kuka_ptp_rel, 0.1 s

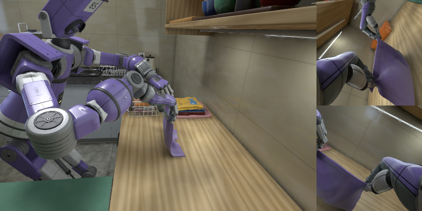R joints 81 57 -56 125 36 -68 60, 542 -157 196, 26 13 -96, 96 10 27, 0, tips 15 43 125, 22 53 126, 3 48 125, -12 47 122. L joints 99 49 -79 117 46 -41 10, 552 45 195, 50 -7 -86, -39 87 -30, 0, tips 17 -38 125, 22 -52 126, 8 -52 126, -13 -47 122. Torso joints 427. Base. Camera 451 -825 528, 6 92 -38, 100 -5 4

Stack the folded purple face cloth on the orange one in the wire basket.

R: PTP_REL {A1 -1.07, A2 0.56, A3 -0.17, A4 1.44, A5 -0.75, A6 -0.39, A7 0.99}
R: GRIP(0.2)
L: PTP_REL {A1 -1.65, A2 0.67, A3 0.19, A4 1.76, A5 -2.38, A6 -0.32, A7 1.44}
